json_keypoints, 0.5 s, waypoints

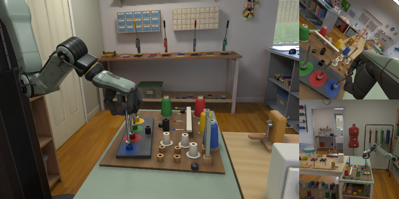R 569 -97 1012, 10 1 -99, 96 24 10, 0, tips 22 41 128, 25 67 131, 8 54 76, -14 52 67. Camera 846 -699 1282, -30 90 -31, 95 30 -4
{"arm": {"points": [556.6, -98.0, 1131.0, 559.4, -99.3, 1010.7, 578.7, -94.5, 1012.7], "thumb": [21.9, 41.4, 128.3], "index": [24.8, 66.5, 131.1], "middle": [7.9, 54.4, 75.8], "ring": [-13.6, 51.9, 67.2]}}

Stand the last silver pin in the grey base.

{"arm": {"points": [556.7, -98.0, 1129.7, 550.3, -101.7, 1008.4, 587.8, -92.2, 1012.4], "thumb": [21.8, 28.9, 129.1], "index": [22.7, 82.8, 130.9], "middle": [7.9, 54.4, 82.9], "ring": [-13.6, 50.9, 73.3]}}
